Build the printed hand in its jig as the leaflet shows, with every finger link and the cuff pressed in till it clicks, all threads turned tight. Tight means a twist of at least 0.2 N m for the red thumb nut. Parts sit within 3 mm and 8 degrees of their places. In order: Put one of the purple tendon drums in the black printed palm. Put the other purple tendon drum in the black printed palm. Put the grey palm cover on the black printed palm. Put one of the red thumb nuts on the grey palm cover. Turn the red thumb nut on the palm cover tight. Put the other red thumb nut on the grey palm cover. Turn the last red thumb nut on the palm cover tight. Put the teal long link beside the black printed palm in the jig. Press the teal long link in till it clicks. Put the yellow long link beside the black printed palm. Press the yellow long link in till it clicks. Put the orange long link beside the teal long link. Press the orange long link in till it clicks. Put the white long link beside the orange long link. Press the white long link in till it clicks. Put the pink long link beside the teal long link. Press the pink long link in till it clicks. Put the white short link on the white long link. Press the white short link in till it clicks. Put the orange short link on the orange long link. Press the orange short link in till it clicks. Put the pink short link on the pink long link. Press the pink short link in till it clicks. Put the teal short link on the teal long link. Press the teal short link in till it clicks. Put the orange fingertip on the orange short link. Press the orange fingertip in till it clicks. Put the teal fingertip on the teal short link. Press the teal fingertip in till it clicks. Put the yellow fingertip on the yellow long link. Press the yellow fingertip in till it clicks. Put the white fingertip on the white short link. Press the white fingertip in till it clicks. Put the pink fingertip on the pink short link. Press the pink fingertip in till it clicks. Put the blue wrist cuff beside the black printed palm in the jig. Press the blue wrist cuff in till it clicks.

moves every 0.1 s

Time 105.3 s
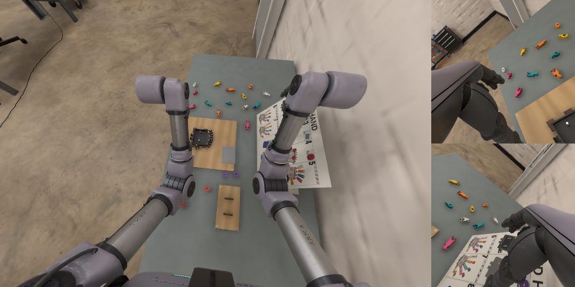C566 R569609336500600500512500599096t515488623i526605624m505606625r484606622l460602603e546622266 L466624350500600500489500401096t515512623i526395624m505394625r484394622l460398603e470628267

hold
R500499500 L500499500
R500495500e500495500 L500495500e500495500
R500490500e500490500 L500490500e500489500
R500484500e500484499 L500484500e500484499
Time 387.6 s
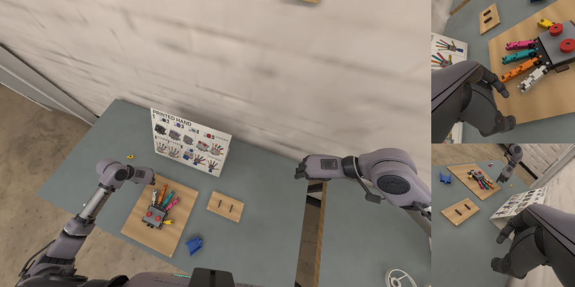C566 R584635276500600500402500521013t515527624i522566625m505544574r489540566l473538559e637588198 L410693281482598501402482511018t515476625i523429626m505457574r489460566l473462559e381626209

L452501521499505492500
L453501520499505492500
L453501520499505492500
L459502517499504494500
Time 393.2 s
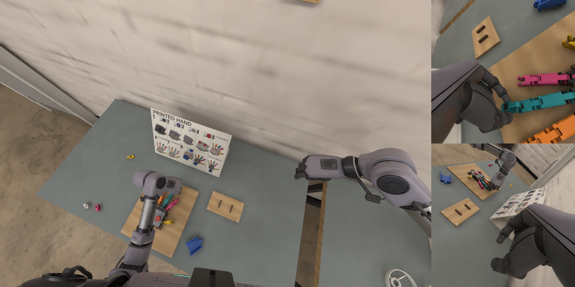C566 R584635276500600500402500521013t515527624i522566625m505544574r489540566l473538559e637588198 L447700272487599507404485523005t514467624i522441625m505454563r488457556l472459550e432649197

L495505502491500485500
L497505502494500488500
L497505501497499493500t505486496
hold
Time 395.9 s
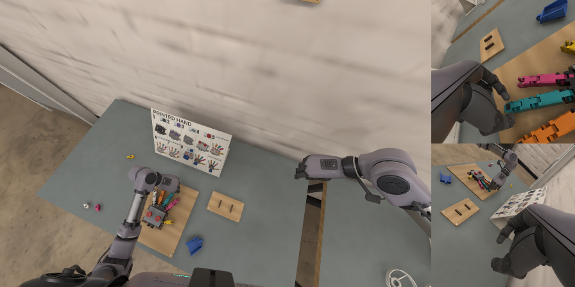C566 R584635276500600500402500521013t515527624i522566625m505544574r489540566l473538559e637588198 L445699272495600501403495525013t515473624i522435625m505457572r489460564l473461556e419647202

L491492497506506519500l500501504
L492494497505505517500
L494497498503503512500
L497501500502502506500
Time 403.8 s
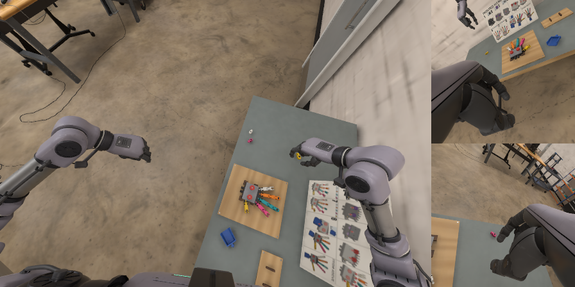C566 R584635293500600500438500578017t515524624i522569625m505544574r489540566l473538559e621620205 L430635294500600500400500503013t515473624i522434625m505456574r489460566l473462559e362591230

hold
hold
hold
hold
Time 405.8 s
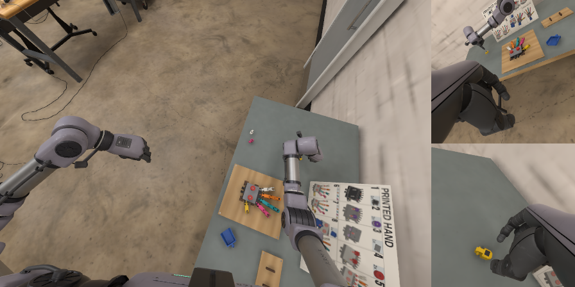C566 R628692316499600500600501501018t515524624i522569625m505544574r489540566l473538559e574641239 L431635294500600500400500503013t515473624i522434625m505456574r489460566l473462559e362591230

R506507502499508499500
hold
hold
hold
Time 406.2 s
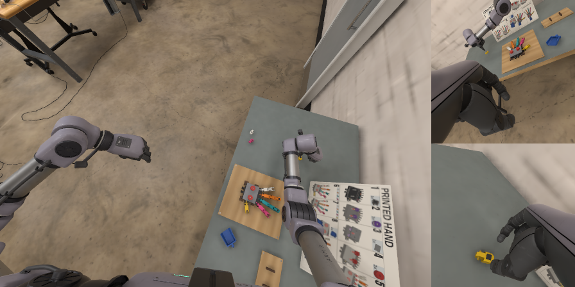C566 R629693317500600500600500494018t515524624i522569625m505544574r489540566l473538559e574639242 L430635294500600500400500503013t515473624i522434625m505456574r489460566l473462559e362591230

hold
hold
R500508500
R500517500
R500523500501500500500
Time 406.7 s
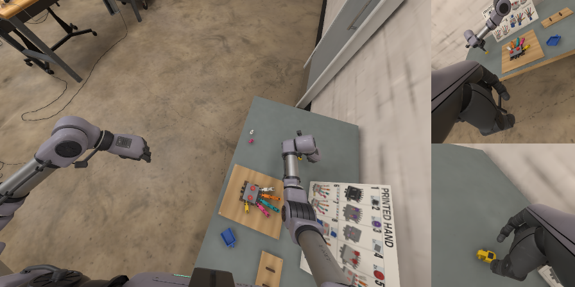C566 R629697317500600499600500494018t515524624i522569625m505544574r489540566l473538559e573639243 L430635294500600500400500503013t515473624i522434625m505456574r489460566l473462559e362591230

R500523500t500503500i500499500
R500519500t500506500i500496500
R500510500500499500500t500506500
R500504500t500505500i500496500
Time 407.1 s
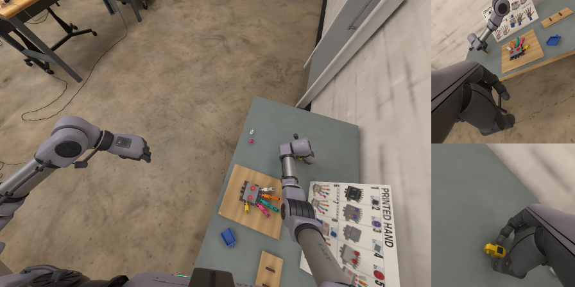C566 R629704317500600500600500495011t515528625i522566625m505544574r489540566l473538559e573638244 L430635294500600500400500503013t515473624i522434625m505456574r489460566l473462559e362591230

Rt500504500i500496500
Rt500504500i500496500
Rt500504500i500496500
Rt500505500i500496500
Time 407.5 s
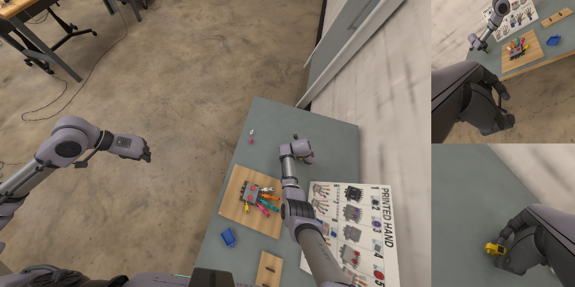C566 R629705317500600500600500495006t515532625i522563626m505544574r489540566l473538559e573638244 L430635294500600500400500503013t515473624i522434625m505456574r489460566l473462559e362591230

Rt501504499i500497499
Rt501509497i499492497m500500497r500500498l500500498
R500499500t502513495i499487495r500500497
R500489500t502513495m500500497l500500497
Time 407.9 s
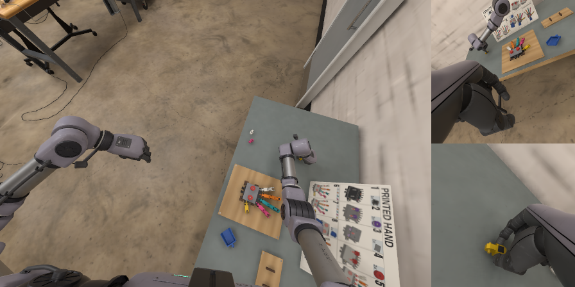C566 R629705316500600500600500495003t514534624i522562625m505544572r489540564l473538558e573638244 L430635294500600500400500503013t515473624i522434625m505456574r489460566l473462559e362591230

R499478497t502514495i499486495m500500497r500500497
R497471489500499502500m500500497r500500497l500500498
R492471477499498503500t503513496m500500497l500500498
R487480464499497505500m500500497r500500497l500500498
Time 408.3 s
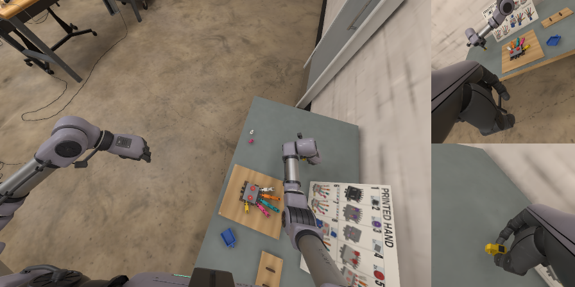C566 R628694312498600500600502496002t513535624i522561625m505544569r489540561l473538555e574642236 L431635294500600500400500503013t515473624i522434625m505456574r489460566l473462559e362591230

R483490454498496507500
R481496446497495508500m500500497r500501497l500501498
R481497445497494508500
R480498445498494508500m500500497r500501498l500501498
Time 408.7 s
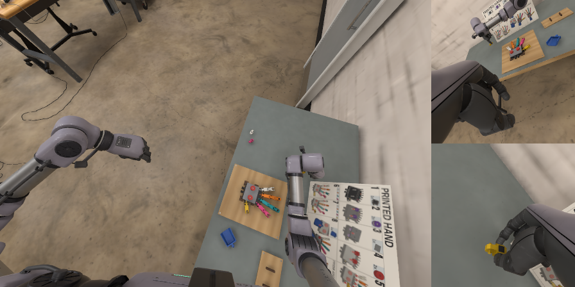C566 R621691294490599498599510502003t514535624i522561625m505544566r488541558l473538554e576648213 L431635294500600500400500503013t515473624i522434625m505456574r489460566l473462559e362591230

R481498446497495508500
R480498445497495509500
R481497446497495509500m500501499r500501499l500501499
R482498450497495508500
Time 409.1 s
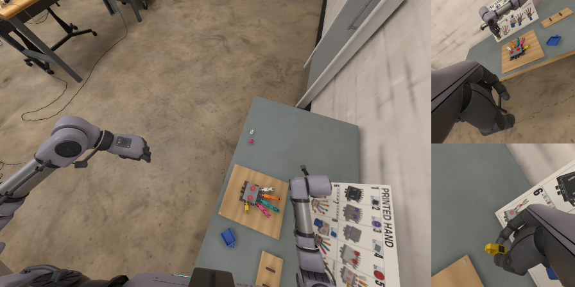C566 R611689268478597493597523510003t514535624i522561625m505544563r488542556l473539552e580646189 L430635294500600500400500503013t515473624i522434625m505456574r489460566l473462559e362591230

R485499459497496507500
R488499470498497505500
R493499481498498503500
R497500491499499502500
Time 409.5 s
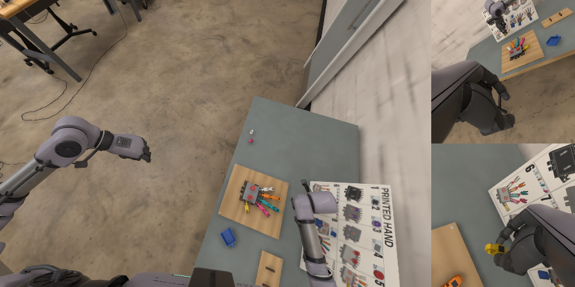C566 R606689255472595489595529514003t514535624i522561625m505545563r488542556l472540551e584642175 L430635294500600500400500503013t515473624i522434625m505456574r489460566l473462559e362591230

hold
R500500500
Rt505513496i499486495r500501500l500501499
hold
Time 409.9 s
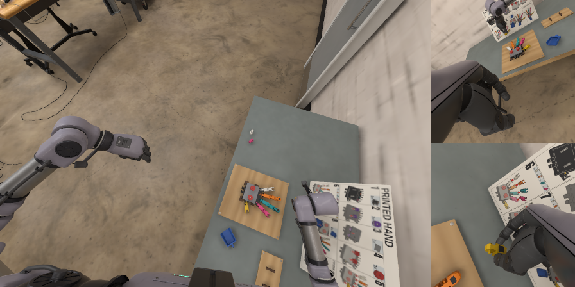C566 R605689254471595489594530514003t514535624i522561625m505545563r488542556l472540551e585641174 L430635294500600500400500503013t515473624i522434625m505456574r489460566l473462559e362591230

B500506496
B501516489
B502528481
B504539474
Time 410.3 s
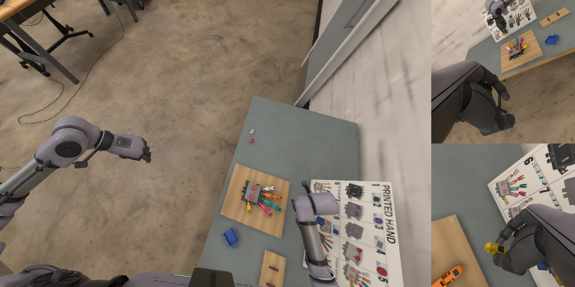C566 R605688254471595489594530514003t516534624i522561625m505545563r488543556l472541550e585641174 L431635294500600500400500503013t515473624i522434625m505456574r489460566l473462559e362591230

B505549467
B506557461
B506563457
B507566455
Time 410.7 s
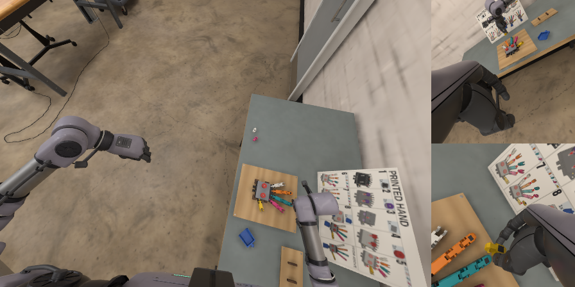C566 R605689254471595489594530514003t516534624i522561625m505545563r488543556l472541550e585641174 L430635294500600500400500503013t515473624i522434625m505456574r489460566l473462559e362591230

Rt502513496 B507568453
B507569453
B506565456
B506561459
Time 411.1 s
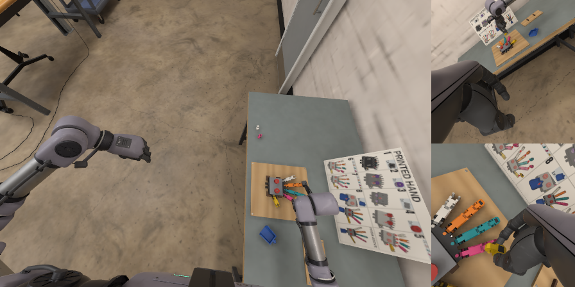C566 R605689254471595489594530514003t515534624i522561625m505545563r488543556l472541550e585641174 L430635294500600500400500503013t515473624i522434625m505456574r489460566l473462559e362591230

B506553464
B505545469
B503537475
B502525483
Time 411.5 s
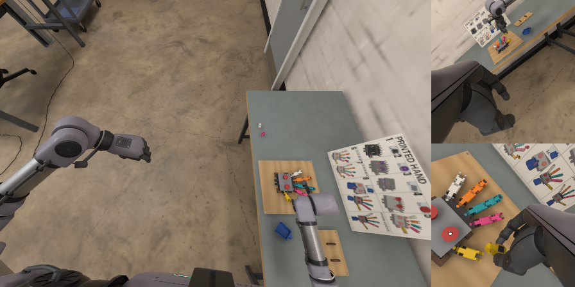C566 R605689254471595489594530514003t515534624i522561625m505545563r488543556l472541550e586641174 L430635294500600500400500503013t515473624i522434625m505456574r489460566l473462559e362591230

B501513491
hold
hold
hold
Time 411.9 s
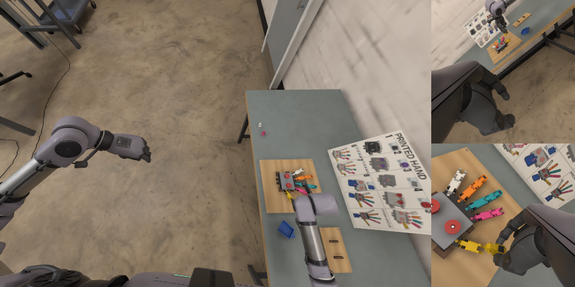C566 R605689254471595489594530514003t515534624i522561625m505545563r488543556l472541550e585641174 L431635294500600500400500503013t515473624i522434625m505456574r489460566l473462559e362591230

hold
hold
hold
R500509499
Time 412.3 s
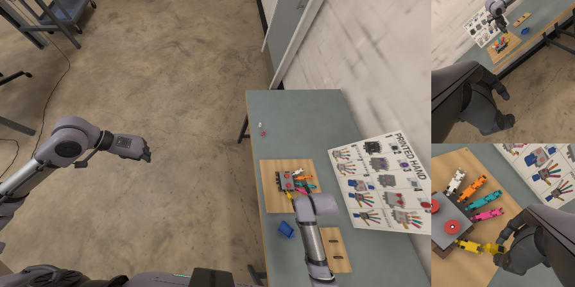C566 R605689254471595489594530514003t515534624i522561625m505545563r488543556l472541550e585641174 L431635294500600500400500503013t515473624i522434625m505456574r489460566l473462559e362591230

R499517499
R498522498
R499520499500501500500
R499513499
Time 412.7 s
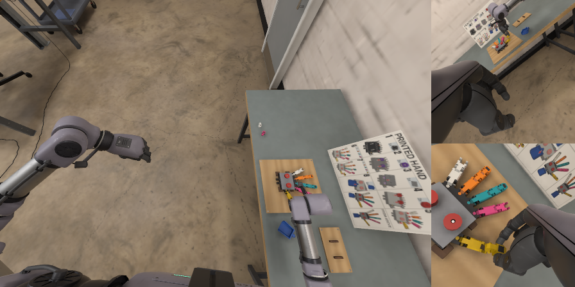C566 R605697254471595489594531513003t515534624i522561625m505545563r488543556l472541550e581643174 L430635294500600500400500503013t515473624i522434625m505456574r489460566l473462559e362591230

hold
hold
hold
hold
R500502500500503498500
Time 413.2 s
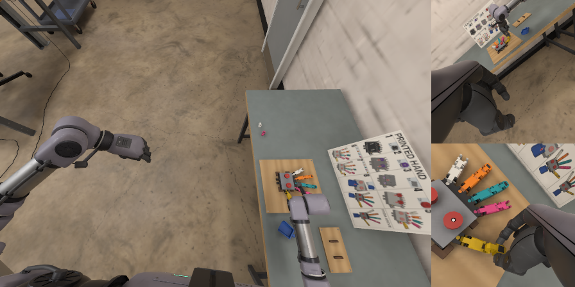C566 R605698254471595489594530513003t515534624i522561625m505545563r488543556l472541550e580643174 L430635294500600500400500503013t515473624i522434625m505456574r489460566l473462559e362591230

R500504500500506496500
R499504500
hold
R502501500500500499500
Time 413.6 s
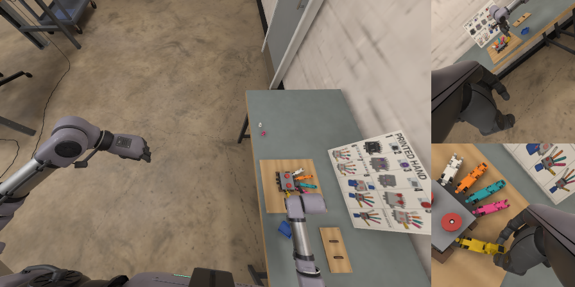C566 R605699254474596490596527508003t515534624i522561625m505545563r488543556l472541550e577644175 L430635294500600500400500503013t515473624i522434625m505456574r489460566l473462559e362591230

R502502501501500497500
R499503500504500491500
R496503498506500486500
R494505497506500484500
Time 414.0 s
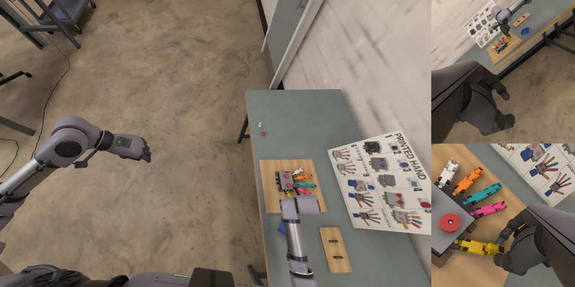C566 R605700254485599495598516509003t514534624i522561625m505545563r488543556l472541550e569646174 L431635294500600500400500503013t515473624i522434625m505456574r489460566l473462559e362591230

R494506498506500484500
R496506499505500488500
R497505499503500493500
hold
